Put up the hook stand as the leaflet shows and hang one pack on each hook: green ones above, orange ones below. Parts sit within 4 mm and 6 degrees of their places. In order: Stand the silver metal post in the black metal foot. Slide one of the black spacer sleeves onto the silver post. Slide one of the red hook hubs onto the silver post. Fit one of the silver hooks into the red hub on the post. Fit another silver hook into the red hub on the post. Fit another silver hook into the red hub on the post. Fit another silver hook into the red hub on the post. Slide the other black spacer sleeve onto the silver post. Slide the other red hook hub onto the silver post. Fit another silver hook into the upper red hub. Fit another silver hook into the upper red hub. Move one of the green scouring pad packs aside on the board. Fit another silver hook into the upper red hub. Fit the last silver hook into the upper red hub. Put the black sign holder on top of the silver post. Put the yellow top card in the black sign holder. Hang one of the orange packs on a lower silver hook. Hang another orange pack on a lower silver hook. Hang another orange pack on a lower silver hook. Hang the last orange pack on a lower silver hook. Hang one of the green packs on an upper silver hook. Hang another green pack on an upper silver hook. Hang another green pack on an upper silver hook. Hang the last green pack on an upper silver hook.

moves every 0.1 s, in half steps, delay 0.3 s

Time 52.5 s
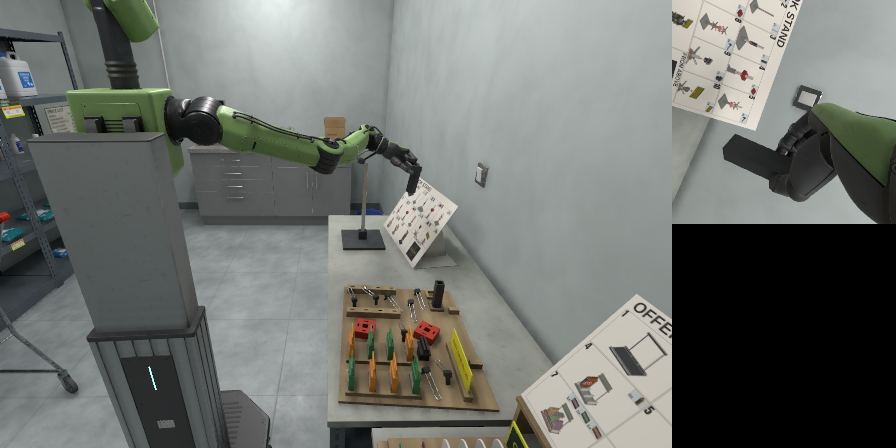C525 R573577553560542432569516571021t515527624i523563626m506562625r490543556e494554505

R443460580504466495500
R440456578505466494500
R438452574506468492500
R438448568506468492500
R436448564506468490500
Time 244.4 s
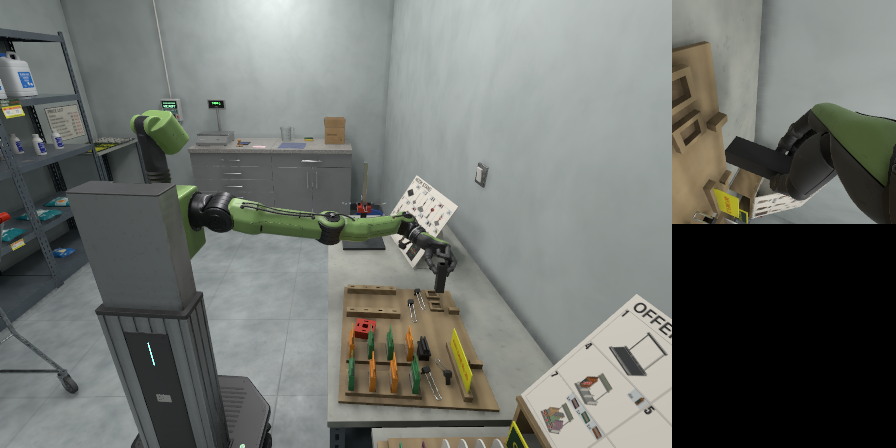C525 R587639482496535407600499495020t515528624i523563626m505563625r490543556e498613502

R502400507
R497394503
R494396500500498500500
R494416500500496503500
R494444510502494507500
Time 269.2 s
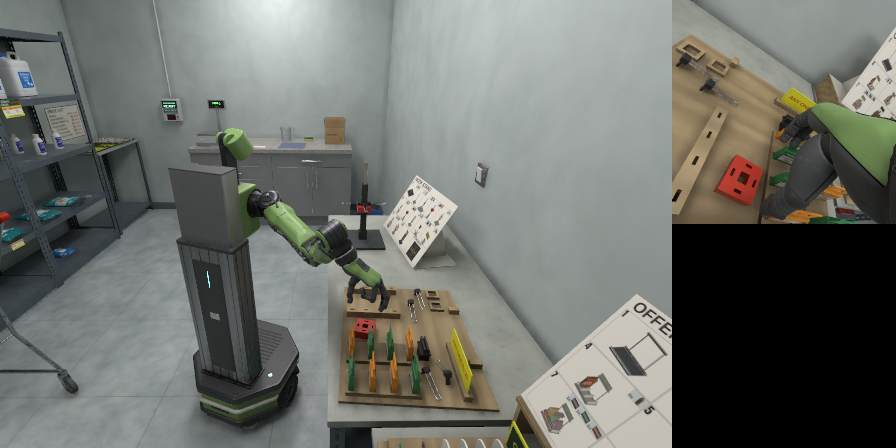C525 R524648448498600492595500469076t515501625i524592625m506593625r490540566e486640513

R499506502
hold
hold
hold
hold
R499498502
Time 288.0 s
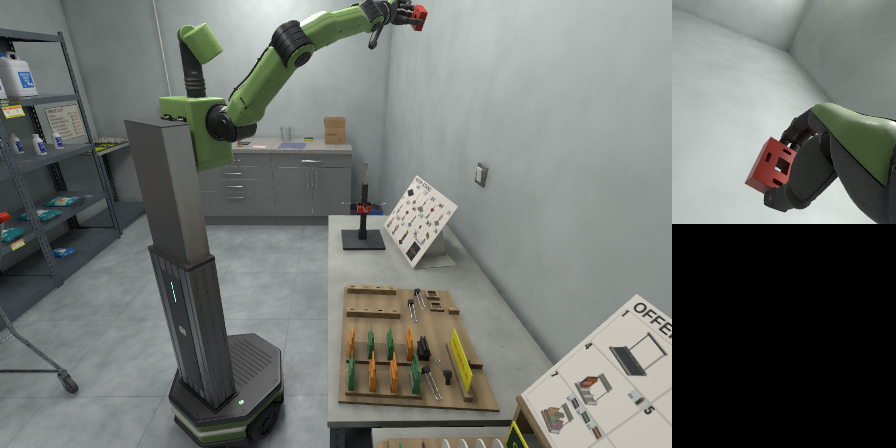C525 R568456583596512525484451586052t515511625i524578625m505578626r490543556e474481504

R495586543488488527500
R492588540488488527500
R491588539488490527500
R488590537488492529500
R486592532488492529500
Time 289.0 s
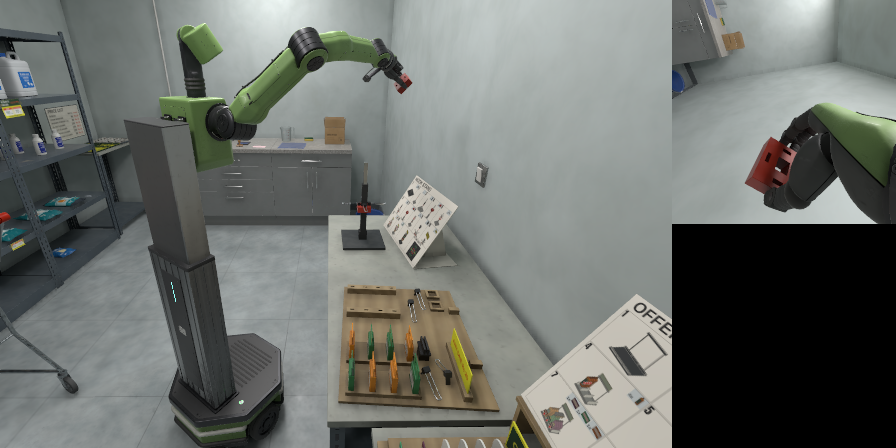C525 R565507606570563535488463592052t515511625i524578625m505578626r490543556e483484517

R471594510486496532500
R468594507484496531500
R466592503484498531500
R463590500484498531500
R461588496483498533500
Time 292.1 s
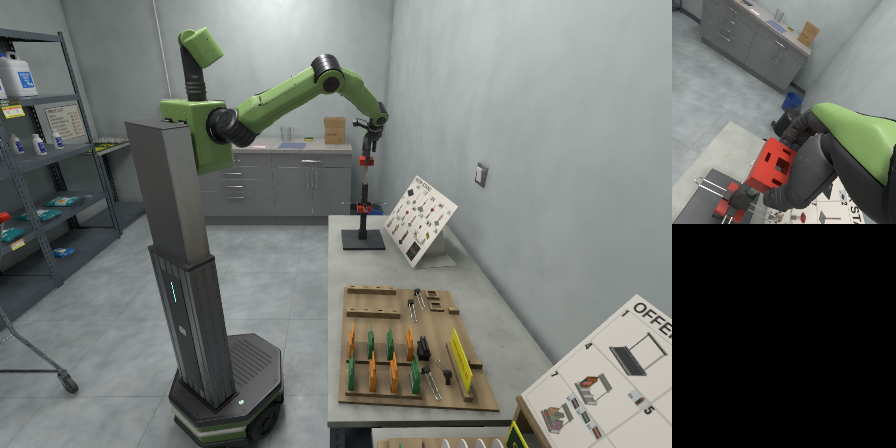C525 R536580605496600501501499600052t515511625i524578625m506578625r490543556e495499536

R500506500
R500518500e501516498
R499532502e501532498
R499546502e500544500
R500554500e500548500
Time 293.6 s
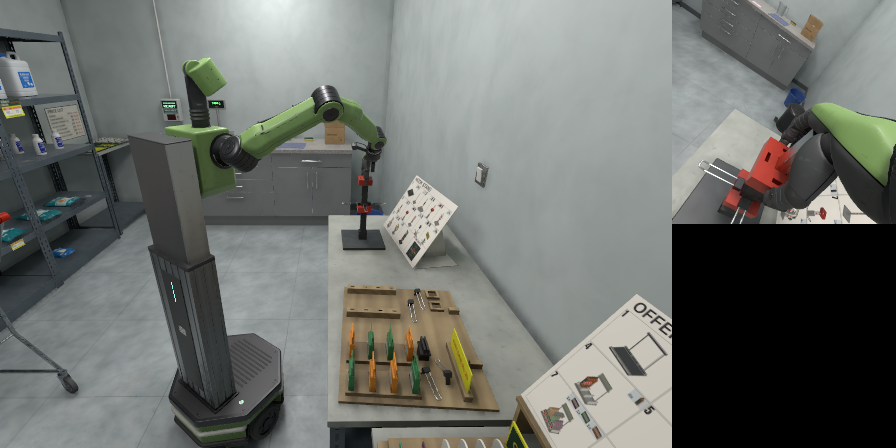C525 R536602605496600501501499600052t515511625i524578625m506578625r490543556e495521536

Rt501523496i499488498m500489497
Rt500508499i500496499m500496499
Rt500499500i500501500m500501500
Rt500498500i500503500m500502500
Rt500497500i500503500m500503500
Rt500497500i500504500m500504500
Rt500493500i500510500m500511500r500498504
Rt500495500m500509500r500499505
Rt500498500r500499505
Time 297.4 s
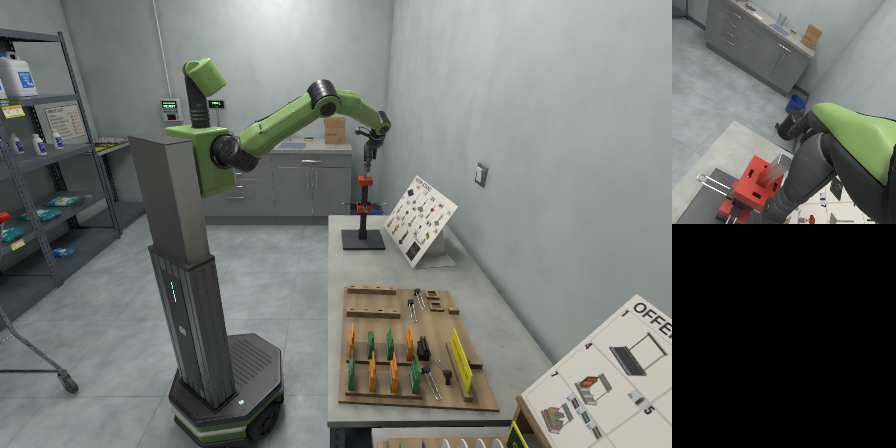C525 R536588605492600502499498600072t515488623i516605624m506543576r490540566e492517535

R551514464508520506500t500515501i500484501
R569520448509528508500t500513500i500487500
R577526436511532509500t500514500i500486500
R573530431511534509500t500514500i500487500
R569532427508534509500t500512500i500488500
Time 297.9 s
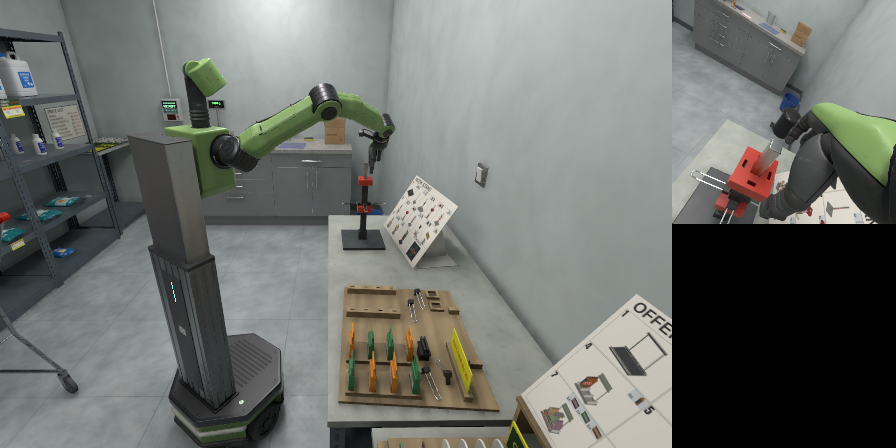C525 R542589601490599506507495600050t515502624i515592625m507543575r490540566e494520532

R563536422506532508500t500502500i500497500m500500499
R558538418506532508500t501510498i501489498m500500497r500500498
R554536417506532508500t500502500i500497500m499500500r501500500
R548536415505530507500t500503500m500500501r500500501
R542536413505530507500t500505500i500495500m500500501r500501500
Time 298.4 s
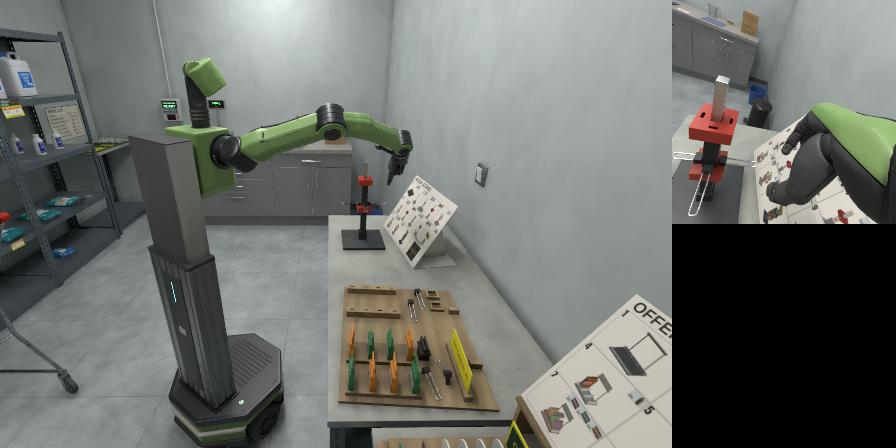C525 R561598582485597519538488592025t515519624i515574625m507543575r490540566e499534521

R536538410504530508500t500500501i500501500r499500500
R530540408504528508500t500506499i500494499m500500499r500500499
R524542406504528508500t499497501i499504501m500500501r500499501
R522540406502528507500
R517540405502528507500m500500501
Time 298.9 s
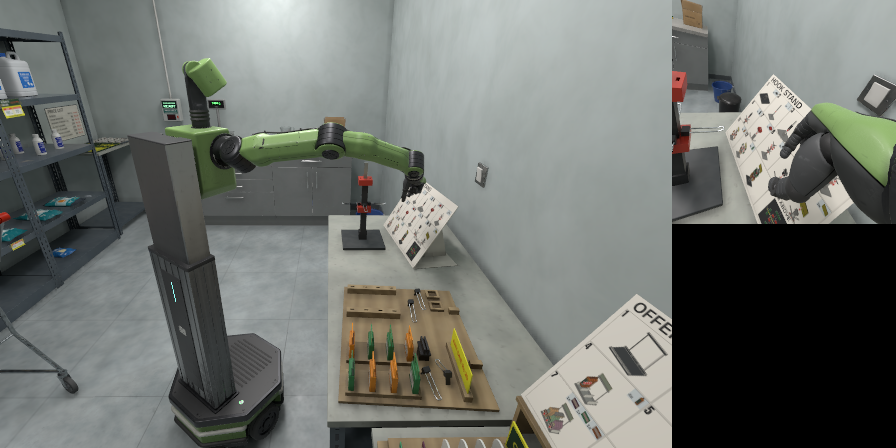C525 R573608559484594529563487576015t515525624i516568625m506543574r490541566e499546511

R512540405502528507500t500498500i500501500
R506542406502528507500
R503542406499526507500
R497542407499526507500
R493542403500526506500
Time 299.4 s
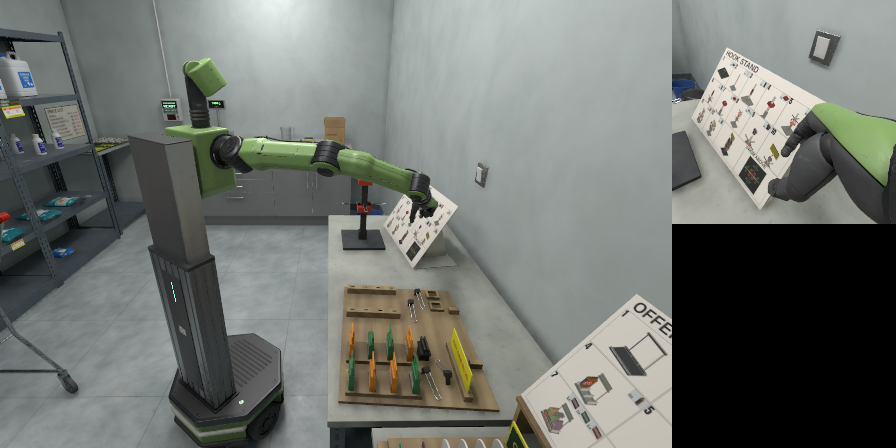C525 R578619533486592536582490557020t515523625i515571626m506543575r490540566e497557502

R487540403500526506500
R483538405499526507500
R479538407499524507500
R475538409498524506500
R472536409498524506500
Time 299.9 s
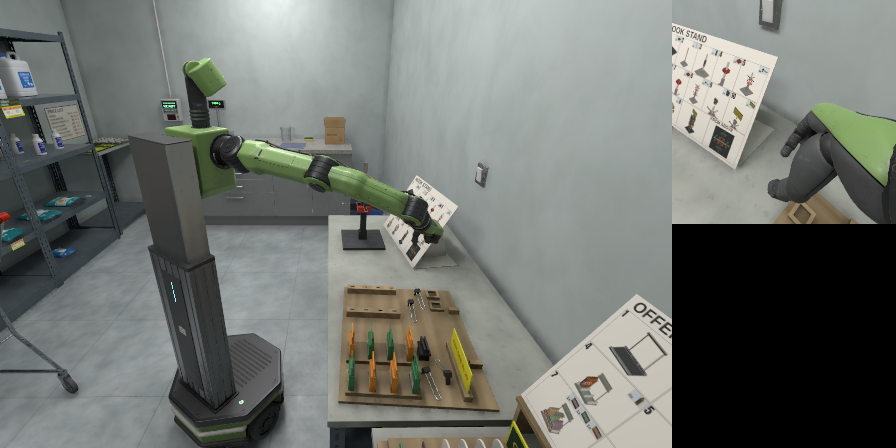C525 R577630507490591540594495534020t515522625i515571626m506543575r490540566e493567495

R469534409498526506500
R469528419499522504500
R473520438499516504500
R484512463497510503500
R493504486499504502500
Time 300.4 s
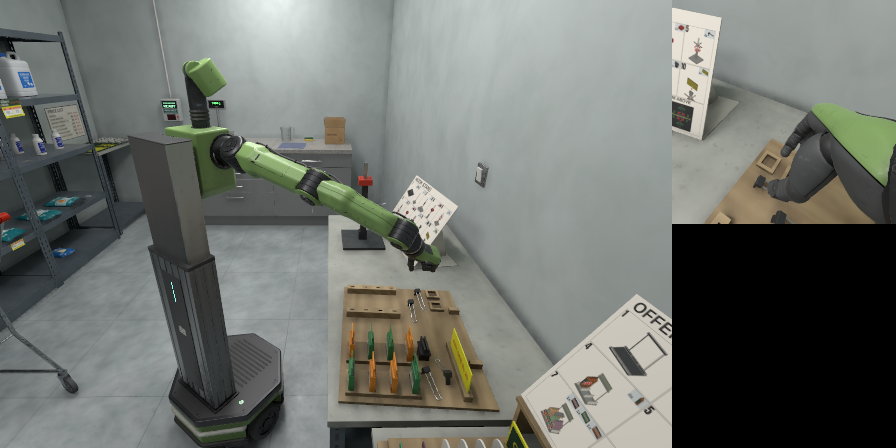C525 R569640482494591541599502512020t515522625i515571626m506543575r490540566e487575488

hold
hold
R500500500
hold
hold
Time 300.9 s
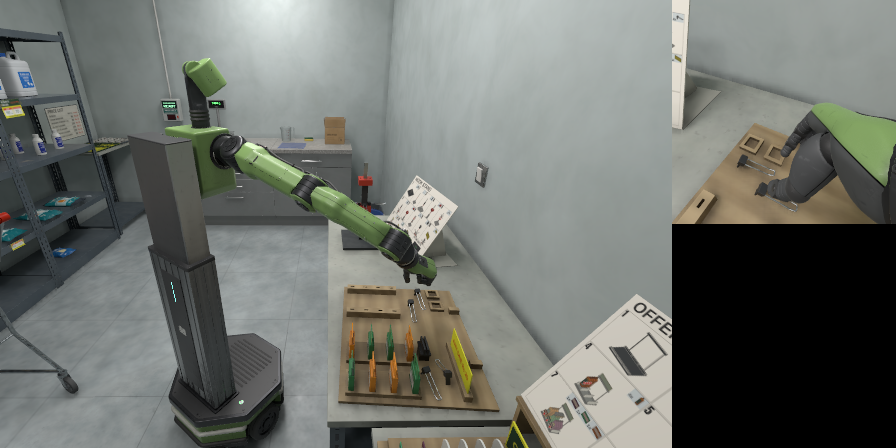C525 R565643472495591541600504503020t515522625i515571626m506543575r490540566e485578486

hold
R500500500
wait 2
R500504500
R500518500e500518500
R500532500e500532500
R500542500e500540500
R500542500e500544500
R500530500e500532500
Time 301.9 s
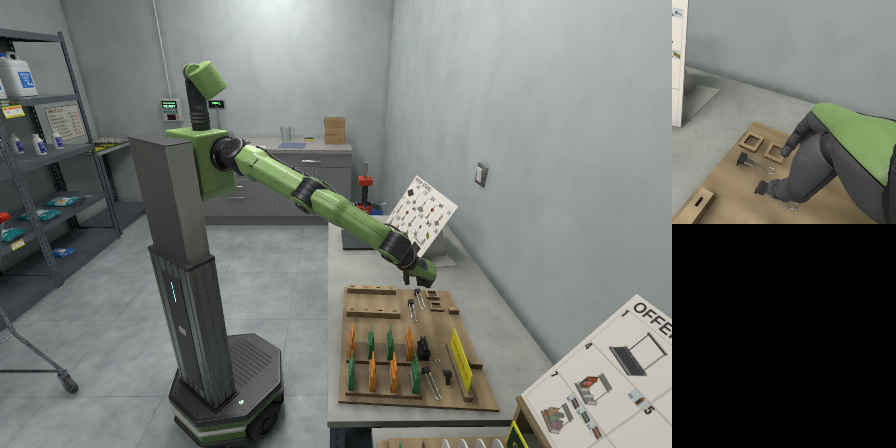C525 R565646472495591541600504503020t515522625i515571626m506543575r490540566e485580486

R500512500
hold
hold
hold
hold
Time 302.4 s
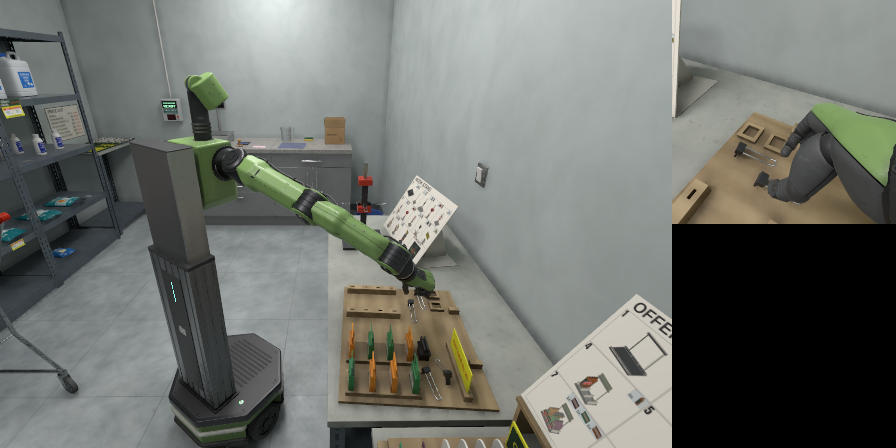C525 R566654472495591541600504503020t515522625i515571626m506543575r490540566e485588486

R500512506498500499500
R501524511
R500534516500500497500
R499538517498502496500
R498536514
R498528512498502499500
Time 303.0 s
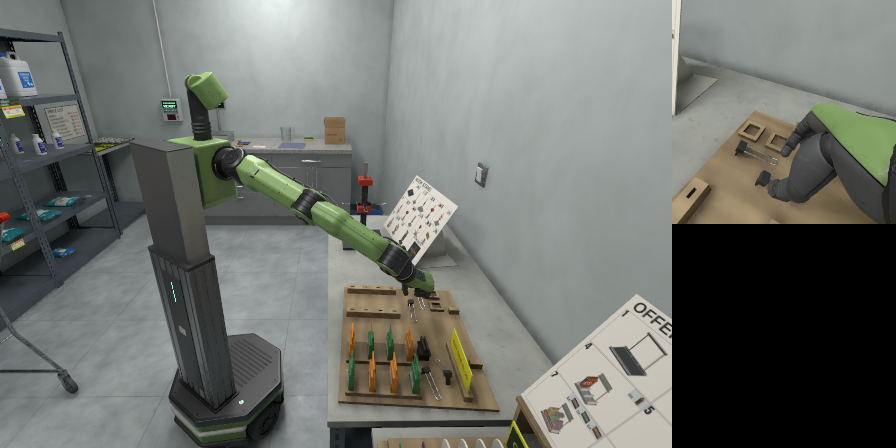C525 R566656473496591541600503503020t515522625i515571626m506543575r490540566e484589485

R499522510498502499500
R499516507
R499514507498500499500
R500514506498500499500
R499508504
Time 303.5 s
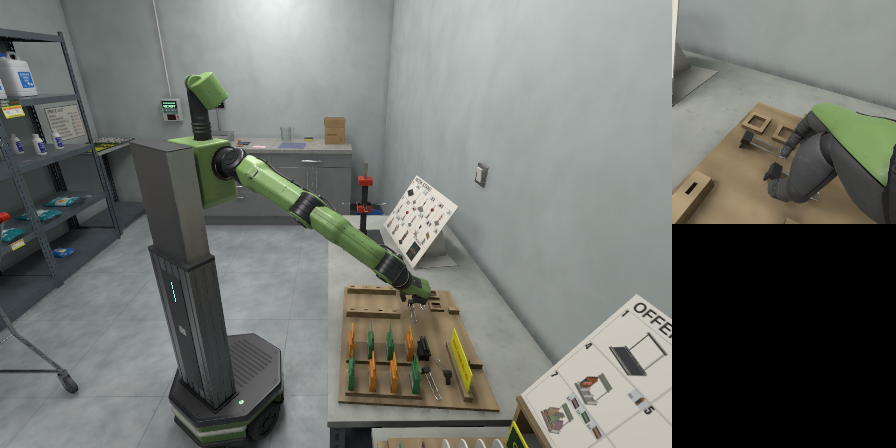C525 R565665477499592539600501502020t515522625i515571626m506543575r490540566e483591484

R499502502
hold
hold
hold
Rt500506500i500495500
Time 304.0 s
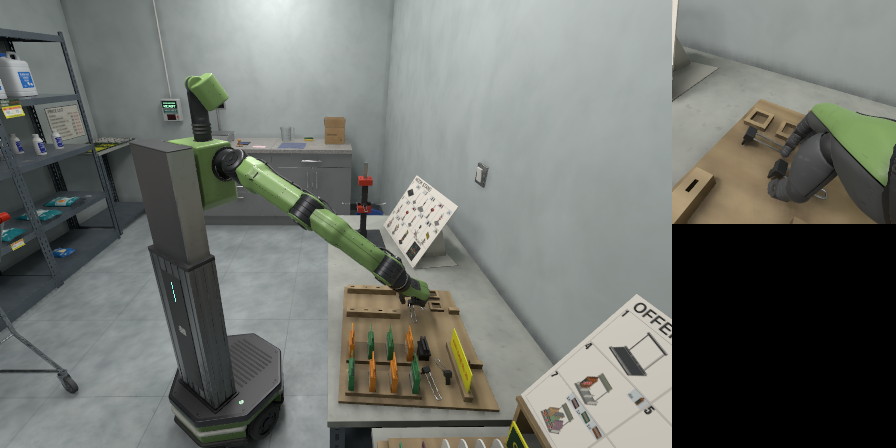C525 R566668478499592539600500502020t515522625i515571626m506543575r490540566e483592484

hold
Rt500506500i500495500
Rt500506500i500494500
Rt500505500i500494500
Rt500505500i500494500
Rt500505500i500494500
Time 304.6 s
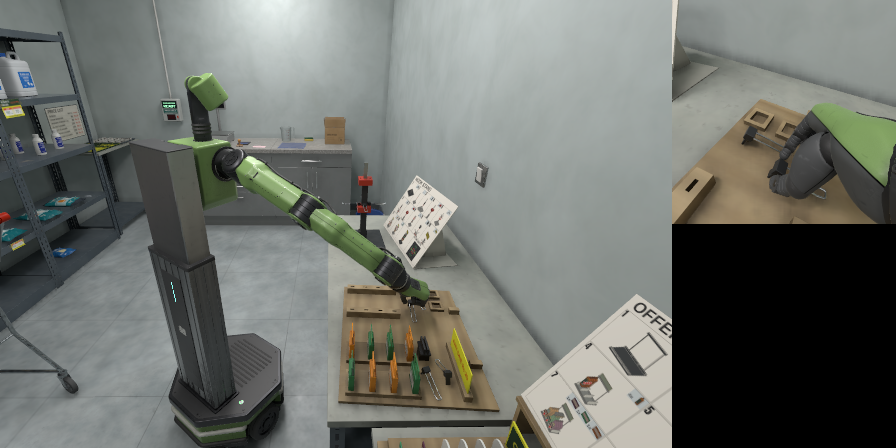C525 R565668478499592539600500501012t515528625i515566626m506543575r490540566e483592484

Rt500504499i500496499m500500499r500501499
Rt501509497i502491497m500500497r500501498
Rt501515495i502486495r500500497
Ri502486495m500500497r500500497
Rt501516495i502485495m500500497r500500497
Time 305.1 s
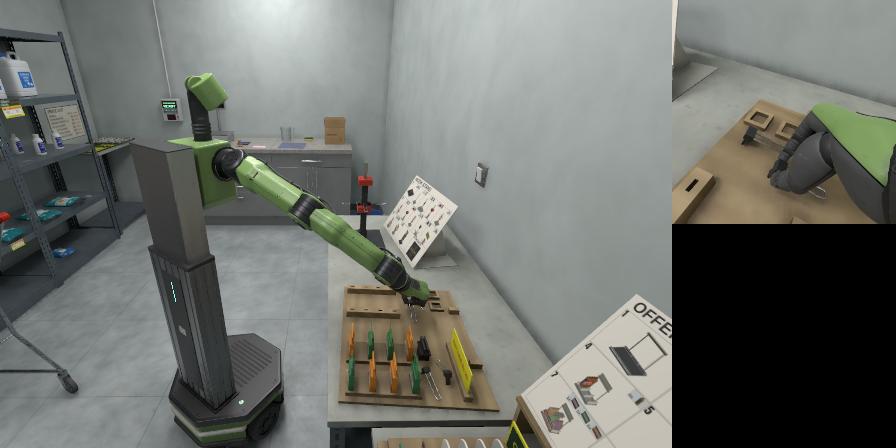C525 R565667478499592539600500501006t515532625i515561626m506543574r490540566e483592484

Rm500500497r500500497
Rt502516495m500500497r500500497
Rm500500497r500500497
Re498496499
R500490500m500500497r500501497e498488499
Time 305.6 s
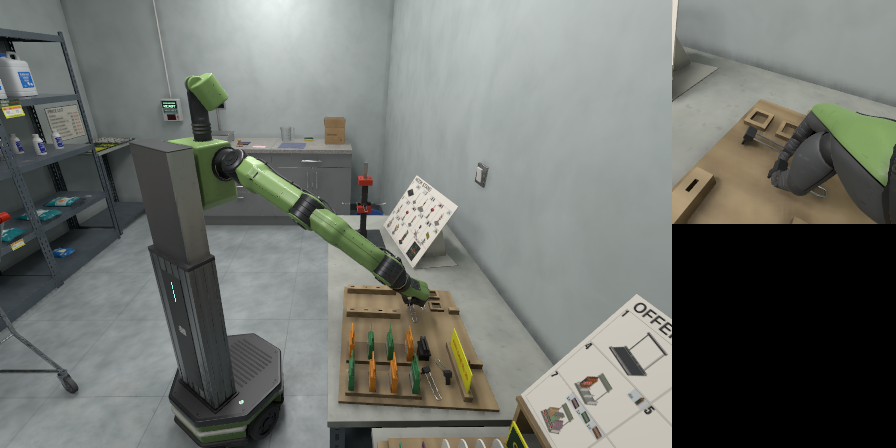C525 R565668478499592539600500501004t515533624i515560626m507544569r490540561e483592484

R500476500e498474499
R499460502m500500497e500464500
R499448502m500500497r500501499e502454501
R497444500e502452501
R497450500e502454501
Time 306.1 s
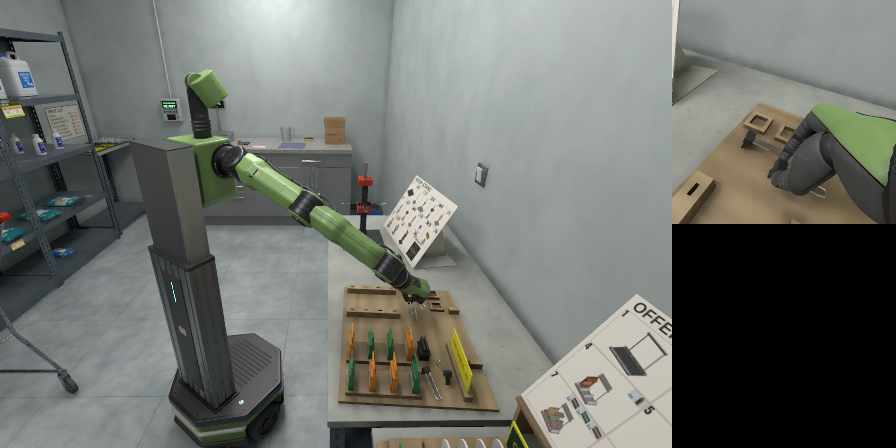C525 R566664478499592539600500501004t515533624i515560626m507544566r490541557e483589484

R499454502m500501499r500501499e500456500
R499456502e500456500
R497456500e500456500
R497462500e498458499
R499476502e497470497
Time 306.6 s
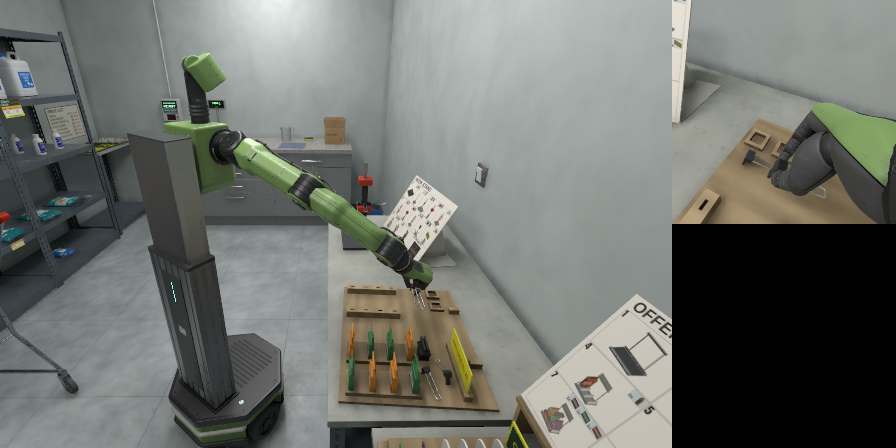C525 R566650478499592539600500502005t515533624i515560626m507544563r490543556e483576484

R499492502e498488499
hold
hold
hold
hold
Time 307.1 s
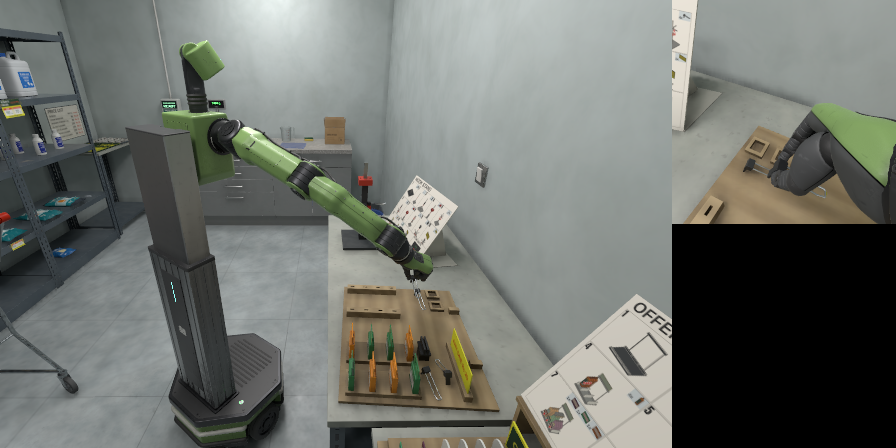C525 R565644478499592539600500501005t515533624i515560626m507545562r490543556e483568484

R499502502
R500514500e500514500
R500528500e500528500
R501532498e500532500
R503522500e498520499
R500508500
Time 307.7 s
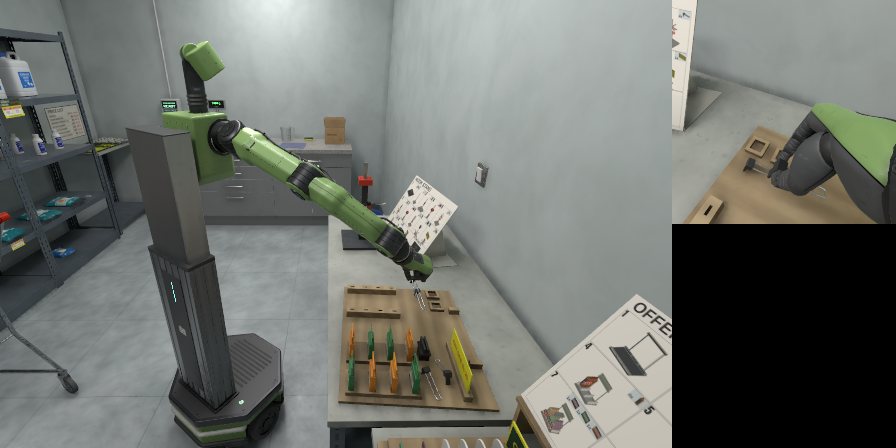C525 R565645478499592539600500501005t515533624i515560626m507545562r490543556e482569484

hold
hold
hold
hold
R510490522500494497500
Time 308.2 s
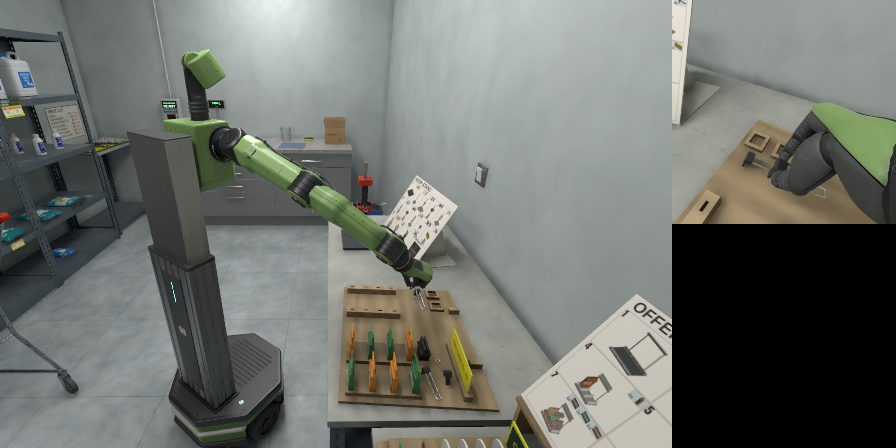C525 R565650478499592539600500501005t515533624i515560626m507545562r490543556e483574484

R520480545500488497500
R526468569498482496500
R530462583500476494500
R529456590501474493500
R526454590501476493500
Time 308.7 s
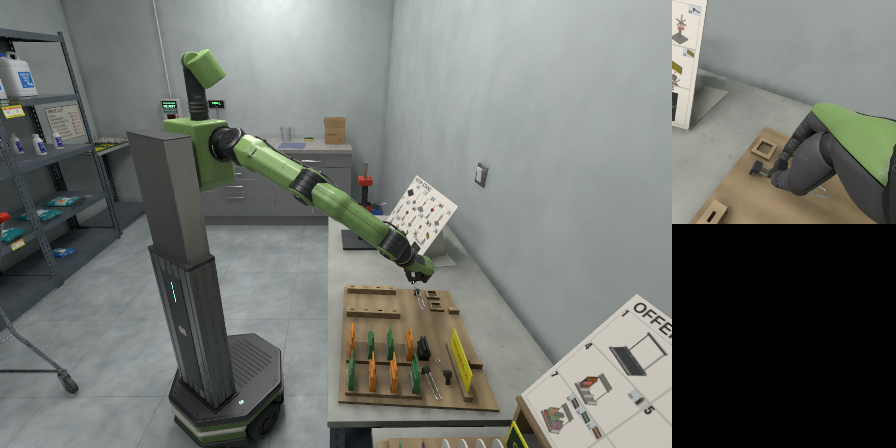C525 R568648484498592538600499507005t515533624i515560626m507545562r490543556e484573485

R522454589498476493500
R518452588498474493500
R515452588498474493500
R511454590498474493500
R507454595498472493500
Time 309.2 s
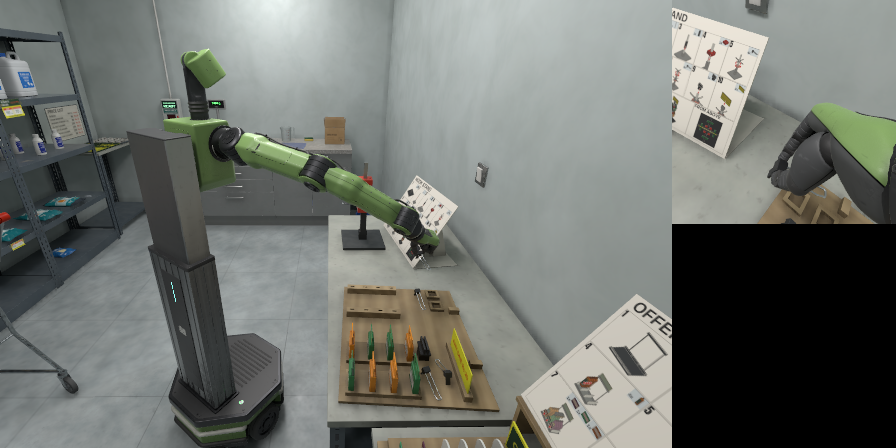C525 R576634510495593536594492533005t515533624i515560626m507545562r490543556e491562493

R503454596498472493500
R497452594498472493500
R492452590498472493500
R488454589498472493500
R482456590496474492500
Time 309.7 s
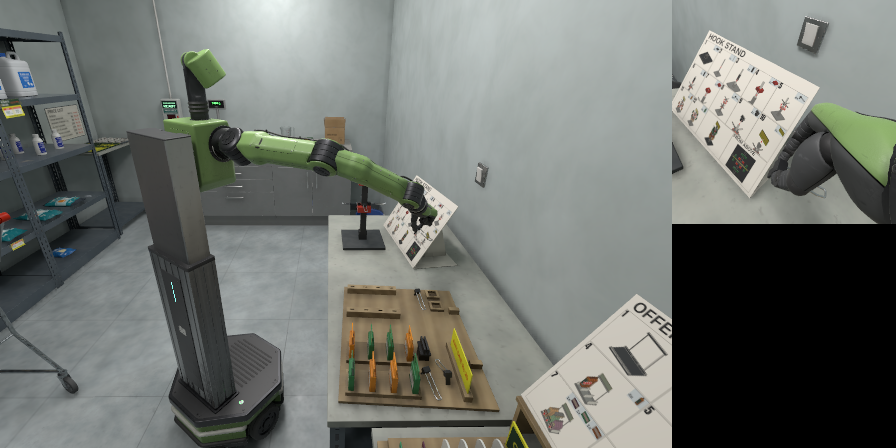C525 R578624533493594533584488553005t515533624i515560626m507545562r490543556e495554499

R478456591496472492500
R471456591496470492500
R466458587495470491500
R463458584494470492500t503515495
R459460583494470492500
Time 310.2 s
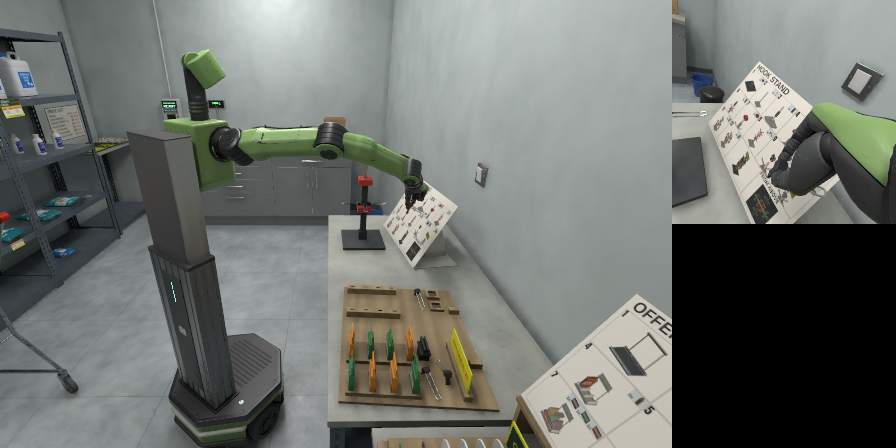C525 R573610560492596526563485576005t515533624i515560626m507545562r490543556e499542510

R452460585492470491500
R446462583492468491500
R443464580492468491500
R440468575492468491500
R437468569491468492500
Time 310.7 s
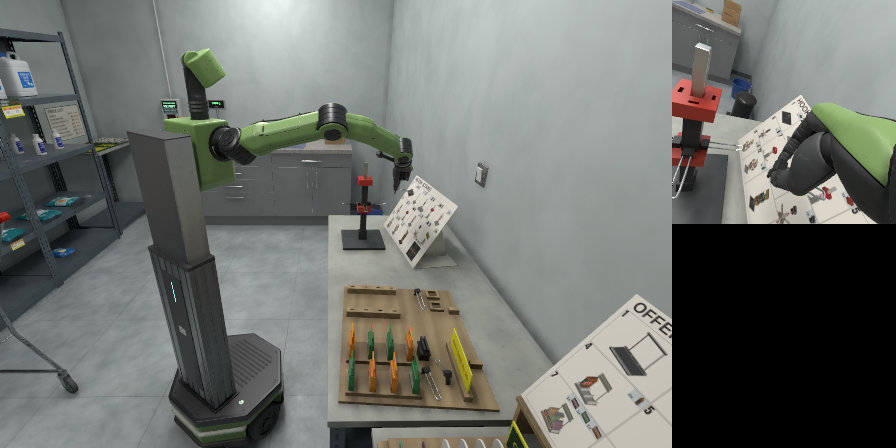C525 R562600583494598517538487592005t516533624i515561626m507545562r490543556e499529520

R433470564491468492500
R434474557491470492500
R447480542492476494500
R463486526494482495500
R480494512
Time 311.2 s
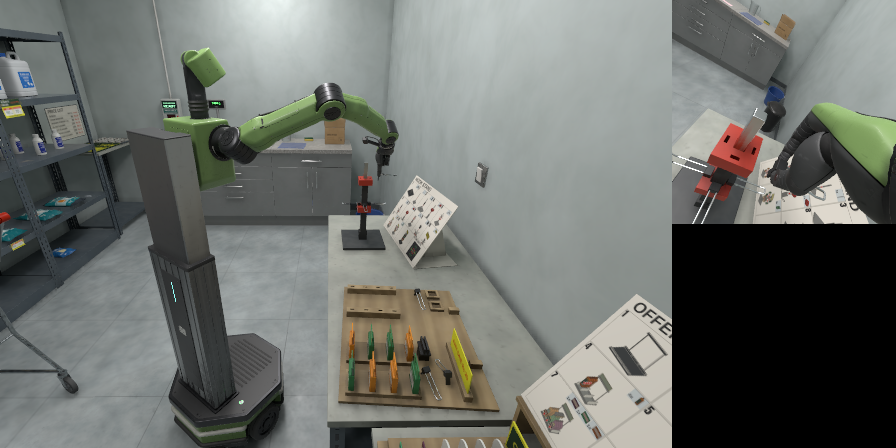C525 R547592600498600507511493599005t516533624i515561626m507545562r490543556e497519529

hold
hold
hold
hold
hold
